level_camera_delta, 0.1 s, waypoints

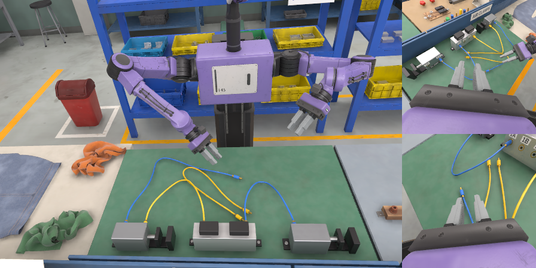R -18 867 860, 61 66 -43, -57 0 -82, 26. L 262 663 775, -65 62 -45, -57 0 82, 23. Base. Camera 972, -6 64 76, 100 9 0

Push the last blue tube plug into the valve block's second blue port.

R538534504501485500500 L500500499500499499500 B500500500
